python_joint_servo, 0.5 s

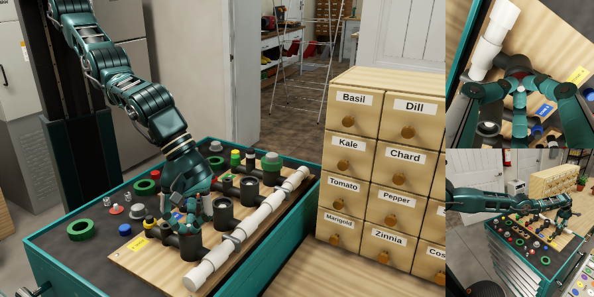R joints 6 66 27 17 -59 152, 724 -43 74, -4 -1 -100, -95 -30 4, 7, tips 0 -11 152, 11 7 152, -9 5 152. Torso joints 774. Base. Camera 1226 -330 504, -73 54 -42, 61 79 -4
arm.servo_j([0.105, 1.151, 0.468, 0.292, -1.023, 2.651])
arm.gripper.move(0.007)
arm.move_thumb(0.000, -0.011, 0.152)
arm.move_index(0.011, 0.007, 0.152)
arm.move_middle(-0.009, 0.005, 0.152)
torso.move(0.774)
base.move(0.000, 0.000, 0.000)

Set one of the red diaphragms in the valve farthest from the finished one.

arm.servo_j([0.106, 1.118, 0.575, 0.280, -1.090, 2.678])
arm.gripper.move(0.015)
arm.move_thumb(0.000, -0.017, 0.152)
arm.move_index(0.016, 0.009, 0.153)
arm.move_middle(-0.015, 0.009, 0.153)
